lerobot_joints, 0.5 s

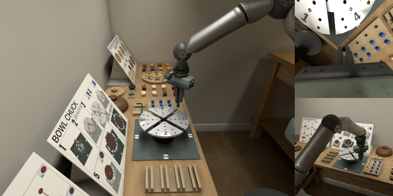R joints 38 40 25 89 -19 56 -56, 576 -206 118, 0 0 -100, 76 -65 0, 9. Torso joints 498. Base. Camera 715 541 556, 1 -87 -50, -100 0 -2
{"j1.pos": 37.9, "j2.pos": 39.7, "j3.pos": 24.8, "j4.pos": 88.7, "j5.pos": -19.0, "j6.pos": 55.7, "j7.pos": -56.5, "grip.pos": 8, "t1.pos": 497.6, "forward.pos": 0.0, "left.pos": 0.0, "turn_left.pos": 0.0}

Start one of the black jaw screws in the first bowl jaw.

{"j1.pos": 40.3, "j2.pos": 41.0, "j3.pos": 40.5, "j4.pos": 87.6, "j5.pos": -28.7, "j6.pos": 62.2, "j7.pos": -100.5, "grip.pos": 0, "t1.pos": 497.8, "forward.pos": 0.1, "left.pos": 0.1, "turn_left.pos": 0.0}
